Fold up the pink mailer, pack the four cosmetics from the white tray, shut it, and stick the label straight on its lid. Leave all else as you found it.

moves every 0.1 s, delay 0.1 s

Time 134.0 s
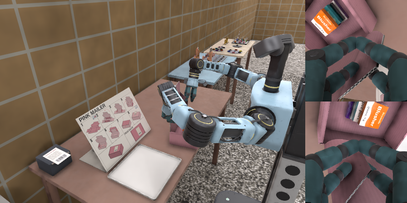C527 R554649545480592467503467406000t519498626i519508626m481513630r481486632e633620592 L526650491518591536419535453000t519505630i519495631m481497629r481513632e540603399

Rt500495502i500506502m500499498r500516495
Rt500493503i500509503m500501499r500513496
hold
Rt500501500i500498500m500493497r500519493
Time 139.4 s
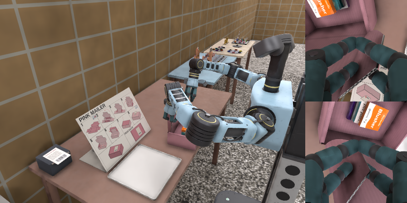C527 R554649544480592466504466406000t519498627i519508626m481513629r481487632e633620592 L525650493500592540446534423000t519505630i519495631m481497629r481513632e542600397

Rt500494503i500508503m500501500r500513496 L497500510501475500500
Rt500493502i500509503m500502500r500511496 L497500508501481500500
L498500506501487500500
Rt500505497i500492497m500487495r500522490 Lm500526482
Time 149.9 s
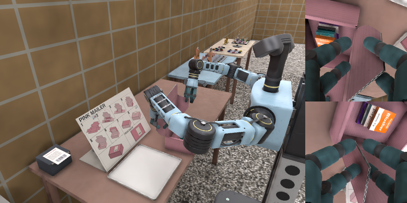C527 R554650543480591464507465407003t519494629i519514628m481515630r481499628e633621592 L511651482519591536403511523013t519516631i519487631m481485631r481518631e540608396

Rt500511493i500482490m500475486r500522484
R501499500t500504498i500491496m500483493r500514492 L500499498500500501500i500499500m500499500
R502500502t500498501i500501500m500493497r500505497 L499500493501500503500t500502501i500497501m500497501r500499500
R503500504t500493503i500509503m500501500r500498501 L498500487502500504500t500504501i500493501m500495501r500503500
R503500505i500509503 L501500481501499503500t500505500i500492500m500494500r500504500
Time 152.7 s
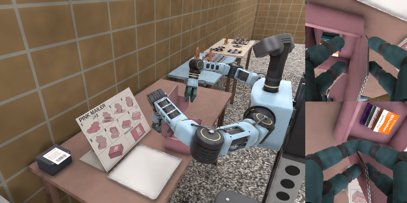C527 R555650546480591464507465407000t519498626i519509626m481515630r481501628e634621592 L514651473516591537402510518028t519522631i519478631m481478631r481522631e544610387

Rt500501500i500497499m500489495r500508495
Rt500494503i500507503m500499499r500499501
Rt500493503i500509503m500501500r500498501
Rt500495502r500498501
Rt500504499i500494498m500489496r500508496
Rt500514493i500479490m500477489r500519488
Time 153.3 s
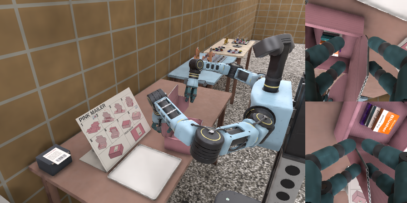C527 R555650546480591464507465407008t519492629i519516629m481517630r481499628e634621592 L514651473516591537402510518028t519522631i519478631m481478631r481522631e544610387

Rt500518490i500473485m500471484r500524483
Ri500480488
Rt500507496i500488494m500479490r500517489
Rt500501500i500498499m500488496r500508496
Rt500495503i500507503m500498500r500499501
Rt500494503i500509503m500500499r500497501
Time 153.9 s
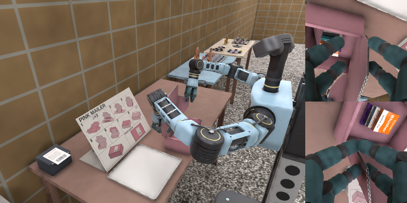C527 R555650546480591464507465407000t519496628i519510627m481516630r481501628e634621592 L514651473516591537402510518028t519522631i519478631m481478631r481522631e544610387

Rm500499499r500498501
Rt500504497i500494497m500489495r500508495
Rt500514492i500480490m500477489r500520487
Rt500518489i500473485m500471484r500524482
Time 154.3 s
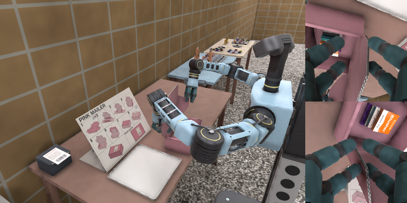C527 R555650546480591464507465407000t519497627i519510627m481515630r481501628e634621592 L514651473516591537402510518028t519522631i519478631m481478631r481522631e544610387

Rt500513493i500480489m500472485
Rt500507497i500488494m500479490r500517490
Rt500501500i500497499m500489495r500508496
Rt500494503i500507503m500499500r500499501
Rt500493503i500509503m500501500r500498501
Rr500498501
Rt500504498i500494498m500489496r500508496
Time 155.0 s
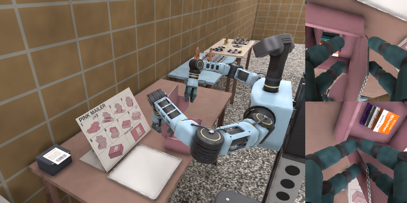C527 R555650546480591464507465407006t519492629i519514629m481517630r481499628e634621592 L514651473516591537402510518028t519522631i519478631m481478631r481522631e544610387

Rt500514493i500479490m500476489r500519488
Rt500518489i500473485m500471484r500524482
Rt500513492i500480488r500523483
Rt500507496i500488494m500479490r500517489
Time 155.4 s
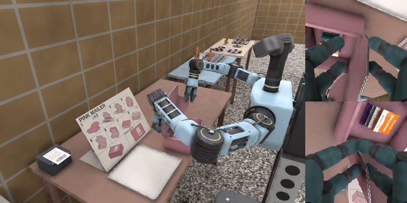C527 R555650546480591464507465407000t519497627i519509627m481515630r481501628e634621592 L514651473516591537402510518028t519522631i519478631m481478631r481522631e544610387

Rt500501500i500498499m500489495r500508496
Rt500494503i500507503m500498499r500499501
Rt500493503i500509503m500501500r500498501
Rt500495502i500507502m500498499r500499500
Rt500507497i500491496m500485494r500512494
Rt500516491i500477488m500474487r500522485
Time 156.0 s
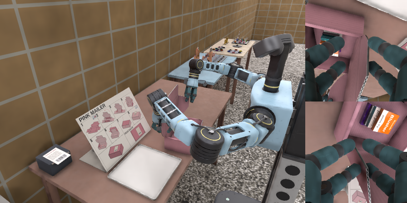C527 R555650546480591464507465407008t519491629i519516629m481517630r481500628e634621592 L514651473516591537402510518028t519522631i519478631m481478631r481522631e544610387

Rt500518490i500474486m500471485r500524483
Rt500512493i500482489m500473485r500522484
Rt500505498i500491496m500482492r500514492
Rt500498501i500501500m500491497r500505497
Rt500493503i500509503m500501500r500497501
Ri500509503
Rt500497502i500505502m500498499r500499500
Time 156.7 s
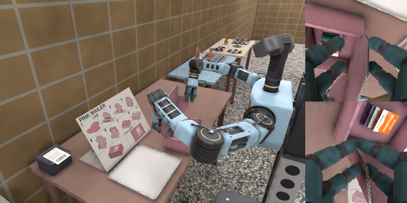C527 R555650546480591464507465407005t519493629i519514628m481517630r481499628e634621592 L514651473516591537402510518028t519522631i519478631m481478631r481522631e544610387

Rt500508497i500489496m500485494r500512494
Rt500517491i500476487m500473486r500522485
Rt500517490i500474486m500472485r500524483
Rt500510494i500484492m500477488r500519487
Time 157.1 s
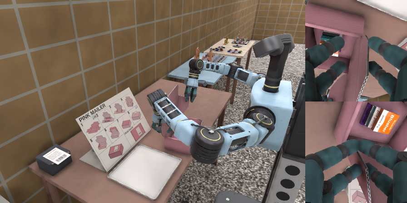C527 R555650546480591464507465407000t519497627i519509627m481515630r481501628e634621592 L514651473516591537402510518028t519522631i519478631m481478631r481522631e544610387

Rt500503499i500494498m500486494r500511494
Rt500496502i500504502m500495498r500502499 Lt500499500i500501500m500501500r500498500
Rt500493503i500509503m500501500r500497502 Lt500495500i500505500m500505500r500494500
L499499500500501500500
Rt500501500i500499500m500493498r500505498 L498500501501502501500t500495500m500505500r500494500
Rt500511494i500483492m500480491r500516490 L497500501t500495500i500505500m500505500r500499499
Rt500518489i500473485m500471484r500525482 L497500501501502501500t500495500m500505500
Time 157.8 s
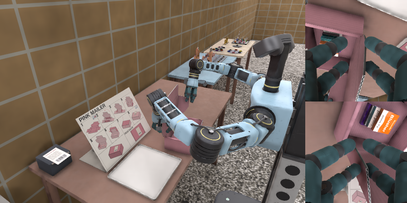C527 R555650546480591464507465407005t519493629i519514629m481516630r481500628e634621592 L513651473516591537402509520018t519517631i519483631m481483631r481517632e544610387

Rt500515491i500477487r500523483 L497499501500502501500t500495500i500504500m500505500
Rt500509495i500485492m500477488r500519487 L497499501500502501500t500495500i500505500m500505500r500501500
Rt500503499i500494498m500486494r500511494 L498499501500502501500t500495500m500505500
Rt500496502i500504502m500495498r500502499 L499499501t500495500i500504500m500505500
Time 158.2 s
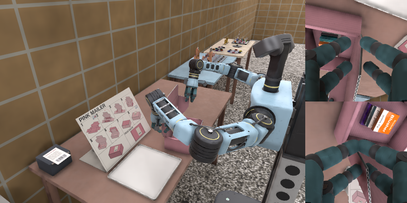C527 R555650546480591464507465407000t519498627i519508626m481515630r481502628e634621592 L512651473516591537403508522007t519511631i519488631m481488631r481518631e543610388

Rt500493503i500509503m500501500r500497501 Lt500495500i500505500m500505500
Rm500499500 Lt500496500m500505500
Rt500501500i500499500m500493498r500504498 Li500505500m500504500
Rt500512494i500484492m500480491r500516490 Li500501499m500502499r500499499
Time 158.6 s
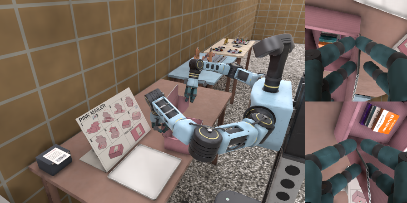C527 R555650546480591464507465407008t519492629i519515629m481517630r481499628e634621592 L511651473516591537403508523000t519506631i519491631m481494631r481518631e543610389

Rt500519490i500473485m500471484r500525483 Lt500493496i500511495m500510495r500489496
R502499499500493501500i500477487 L504499499500496499500t500495498i500506498m500505498r500494499
R502498498501483503500t500509495i500485492m500477488r500519487e494497498 L509499498498490496500i500505498
R503497497501481503500t500503499i500494498m500486494r500511494 L515499498497483493500
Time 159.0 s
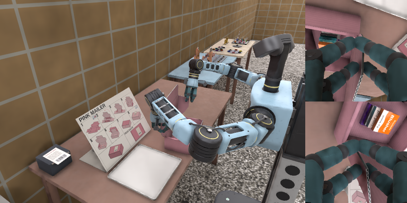C527 R555650546481591464510465407000t519498627i519508626m481515630r481502627e634621592 L512651473516591537403509521000t519505631i519492631m481498630r481514630e544610388

Rt500496502i500504502m500495498r500502499 L520499499496477490500m500502499
R502498496500496501500t500493503i500509503m500501500r500497502 L523499504495474489500
R502499495500501500500r500498501 L523498509495473488500t500497498e500494502
R501500493500504500500t500501499i500499499m500493497r500505497 L521498516494474488500i500505498
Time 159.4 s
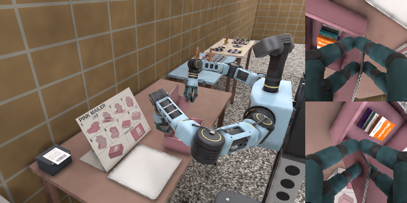C527 R555650544484591462523466409004t519493629i519513628m481516630r481499629e633620592 L517651473516591537402519495000t519504631i519492631m481498630r481515630e545609386

R500500492500506500500t500511494i500483492m500480491r500517489 L519498521494476488500
R498500490499508499500t500518490i500473485m500471484r500526482 L516499525495478488500t500497499i500504498
R497500488499509499500i500477488m500471484 L513499528495480489500
R496500487498509498500t500509495i500485492m500475487r500522485 L510498526496483491500t500498499
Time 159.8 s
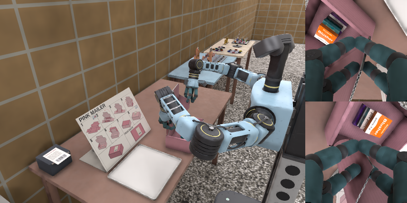C527 R555650542482591463516466407000t519498627i519508626m481516630r481499629e632620591 L523650480518592536410531468000t519505631i519492631m481498630r481516631e543607391

R495500487498508498500t500503499i500494498m500484493r500514492 L508499523497488494500t499493497i500511495m500507496r500489496
R496501489498505498500t500497502i500504502m500494497r500505498 L505500518499493496500t499486492i500523487m500518489r500475489
R497501492t500493503i500509503m500499499r500501500 L503500512500497498500t499480488i500531479m500525482r500465482
R499501495499500500500m500498499 L501500506i500531479r500467482
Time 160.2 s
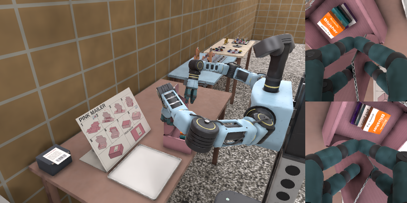C527 R553650539481592464506465407000t519496628i519510627m481517631r481498628e630620591 L526650486520592535418535454000t519503630i519493631m481501628r481517630e541605396

Rt500501500i500499500m500491497r500507498 Lt500481488
Rt500512494i500484492m500478490r500518490
Rt500519490i500473485m500468483r500527482
Rt500515491i500477487m500469483
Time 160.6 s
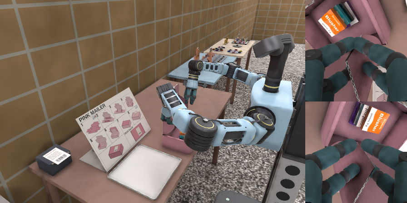C527 R553650539481592464505465407000t519497627i519509627m481517631r481497629e630620591 L525650487520591535419536453000t519503630i519493630m481500629r481516630e541605396

Rt500508495i500486493m500475487r500523486
Rt500502499i500495498m500484493r500515493
Rt500496502i500505502m500494497r500506498 Lt500485491i500525484m500520486r500473487
Rt500493503i500509503m500498499r500502500 Lt500491495i500516491m500512493r500482493
Lt500498499i500506497m500503499r500492498
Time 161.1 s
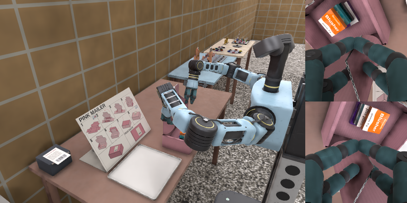C527 R553650539481592465505465406000t519496628i519511627m481518631r481497629e630620591 L525650487520591535419536453000t519503630i519493630m481500629r481516630e541605396

Rt500502499i500497499m500489496r500509496 Lt500501500i500502499m500499500r500496499
Rt500512494i500482492m500477489r500520489 Li500502499
Rt500518489i500473485m500468482r500527481 Lt500500499
Rt500514492i500478488m500469483r500527482
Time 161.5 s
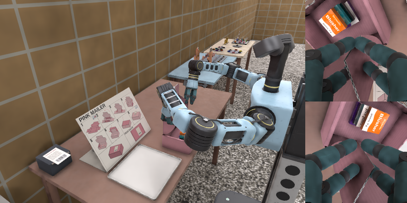C527 R553650539481591464505465407000t519497627i519509627m481517631r481497629e630620591 L526650487520591535419536453000t519505630i519492631m481498630r481517631e541605396

R500500498t500507496i500488494m500478489r500520488 Lm500502499
Rt500500501i500498500m500488495r500512495
Rt500494503i500508503m500498499r500503500
Rt500494503i500509503m500499499r500502500
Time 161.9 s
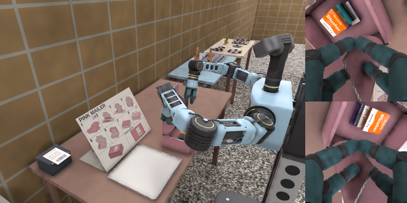C527 R553650539481592464505465407000t519497627i519509627m481516631r481497629e630620591 L526650487520591535419536453000t519506630i519492630m481497630r481517631e541605396

Ri500507502
Rt500504498i500495498m500488495r500510495
Rt500513493i500480491m500476489r500521488
Rt500518489i500473485m500469483r500527481 Lt500498500
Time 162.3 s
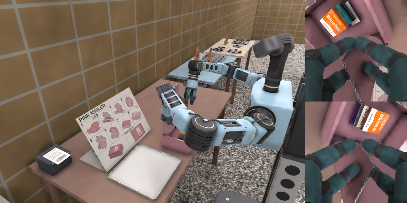C527 R553650539481591464506465407003t519494629i519513628m481518631r481497629e630620591 L526650487520591536419536453000t519506630i519492630m481497630r481517631e541605396

Rt500513492i500479487
Rt500507496i500488493m500477488r500521487 Li500503499
Rt500501500i500497499m500487494r500513494
Rt500494503i500507503m500497499r500504499
Rt500493503i500509503m500499499r500502500
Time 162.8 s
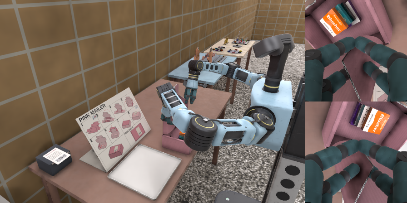C527 R553650539481591464505465407000t519496627i519510627m481517631r481497629e630620591 L526650487520591536419536453000t519505630i519492631m481497630r481517631e541605396

hold
Rt500504498i500494498m500487495r500512495
Rt500514493i500479490m500475488r500522487
Rt500518490i500473485m500469483r500527481 Lt500498499
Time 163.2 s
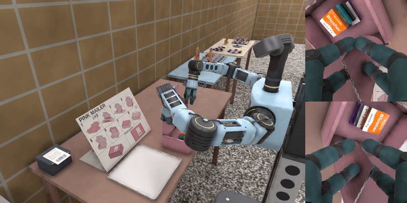C527 R553650539481591464506465407003t519494628i519513628m481518631r481497629e630620591 L526650487520591535419536453000t519505630i519492631m481497630r481517631e541605396

Ri500480488r500527481
Rt500507496i500488494m500477489r500521487
Rt500501500i500497499m500487495r500513494
Rt500494503i500507503m500497499r500504499
Rt500493503i500509503m500499499r500502500
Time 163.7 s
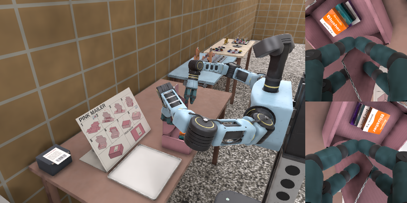C527 R553650539481591464506465407000t519496628i519510627m481517631r481497629e630620591 L526650487520591535419536453000t519505630i519492631m481497630r481517631e541605396

Rt500495502
Rt500505498i500494497m500487495r500512494
Rt500514493i500480490m500475488r500522486
Rt500518490i500473485m500469483r500527481
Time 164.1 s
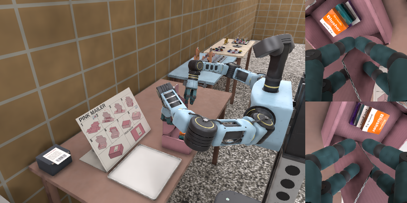C527 R553650539481591464506465407000t519497627i519510627m481517631r481497629e630620591 L526650487520591535419536453000t519505630i519492631m481497630r481517631e541605396

Rt500513492i500480488
Rt500507496i500488494m500477489r500521487
Rt500501500i500498499m500487494r500513493
Rt500494503i500507503m500497499r500503499
Rt500493503i500509503m500499499r500502500 Li500504498
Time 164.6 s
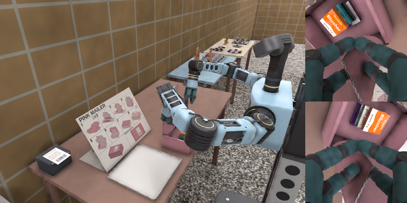C527 R553650539481591464505465407000t519497627i519509627m481517630r481497629e630620591 L526650487520591535419536453000t519505630i519492631m481497630r481517631e541605396

Rm500498499
Rt500504498i500494498m500487495r500512495 Lt500498499
Rt500515492i500480490m500475488r500522486
Rt500519489i500473485m500469483r500527480
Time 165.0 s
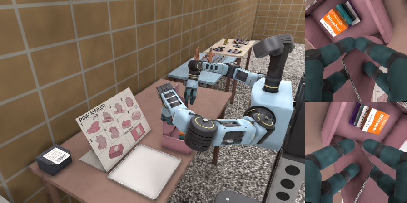C527 R553650538481591464506465407007t519492629i519515629m481518631r481497630e630620591 L526650487520591536419536453000t519505630i519492630m481497630r481517631e541605396

Rt500513492i500480488
Rt500507497i500488494m500477489r500521487
R500500498500496501500t500501500i500497499m500487494r500513493 L501500501500497499500
R500501499501490503500t500494503i500507503m500497499r500503499 L502499502498489497500
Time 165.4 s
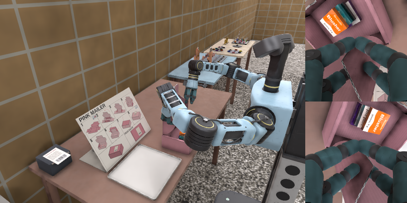C527 R553650539481592464505465407000t519497627i519508626m481516630r481497629e630620591 L526650487520591535419536453000t519505630i519492630m481497630r481517631e541605396

R501502499502486505500t500493503i500509503m500499499r500502500 L505499502497484496500
R505505497502488506500m500498499 L509502499499487498500
R512509494503492507500t500504498i500496498m500488495r500511495 L514506495501493502500i500503499
R520515490504496509500t500514493i500481491m500476489r500521487 L521512490504498507500
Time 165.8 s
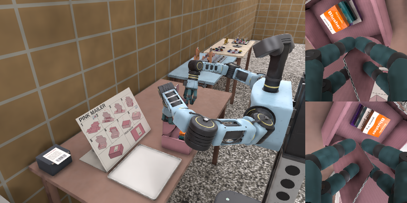C527 R554651539481591464518468407009t519491630i519516629m481519631r481497630e631621591 L527650488518592536428537441000t519505630i519492630m481497630r481517630e541605394

R527522487504499511500t500519490i500473485m500468483r500528481 L526520486505501511500
R531529486504502512500t500513492i500479488r500527481 L528528483507506515500
R531535487504503512500t500508496i500487493m500475488r500521487 L527534481507510517500
R528539490504503511500t500501500i500496499m500484494r500512494 L523538481507513518500
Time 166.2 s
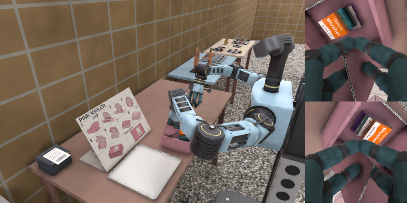C527 R562658536469590470520476405000t519498626i519509626m481517631r481499628e642624594 L535657483506591542423531444000t519505630i519492630m481497630r481516630e547609384

R522535492504501510500t500495503i500506503m500495498r500502500e529509505 L518534484506513517500
R515523495t500493503i500509503m500498499r500499501 L512524490
R508511498
Rt500503498i500496498m500488495r500508496
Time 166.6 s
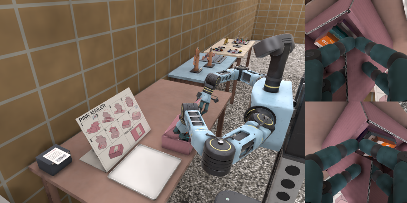C527 R568668533460588475520482404005t519493629i519514629m481518631r481499628e649626595 L539666479496588547413520456000t519505630i519492631m481496630r481515630e552614377

R502501500t500513493i500481491m500476489r500519489
R501500500500500500500t500518489i500473485m500469483r500526482
Rt500513492i500479488 L501500500
R501499499t500508496i500487493m500477488r500520487
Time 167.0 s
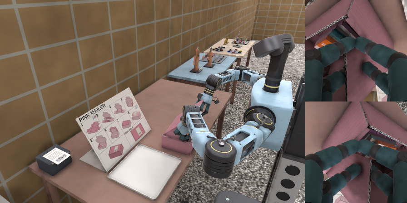C527 R568668533459588475520482404000t519498626i519508626m481516630r481499628e649626596 L540667479496588547412520456000t519505630i519492631m481496630r481515630e552615377

Rt500501500i500496499m500486494r500512494
Rt500495503i500506503m500496499r500503500
Rt500493503i500509503m500499499r500500501
hold
Rt500501499i500498499m500491496r500507497
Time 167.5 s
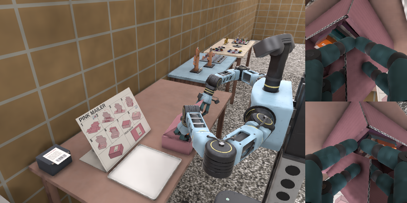C527 R568668533459588475520482404007t519492629i519515629m481518631r481498629e649626596 L540667479496588547412520456000t519505630i519492631m481496630r481515630e552614377

Rt500512494i500483492m500479490r500518489
Rt500519489i500473485m500470483r500526481
Rt500515492i500477488m500470484
Rt500509495i500485492m500475487r500522485
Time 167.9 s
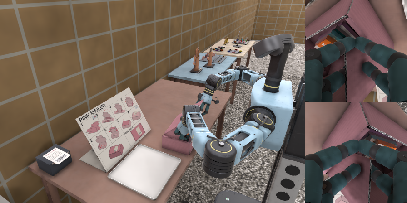C527 R568668533459588475520482404000t519498626i519508626m481516630r481499629e649626596 L540667479496588547412520456000t519505630i519492631m481496630r481515630e552614377

Rt500503499i500494498m500484493r500514492
Rt500496502i500504502m500494498r500505498
Rt500493503i500509503m500499499r500500501 Li500504499
Rr500501500
Rt500501500i500499500m500492497r500506497
